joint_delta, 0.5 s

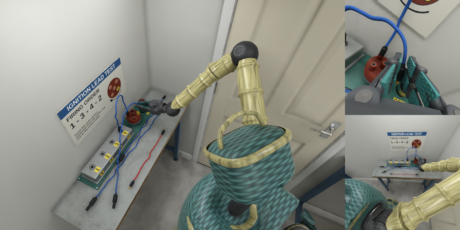R joints 128 32 21 117 -24 40 -48, 837 -154 159, 85 41 -34, 51 -81 29, 14. Torso joints 671. Base. Camera 32 272 1129, 49 -42 -76, -62 -78 3

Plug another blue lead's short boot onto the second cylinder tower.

R351536630441426656609487 B500500500
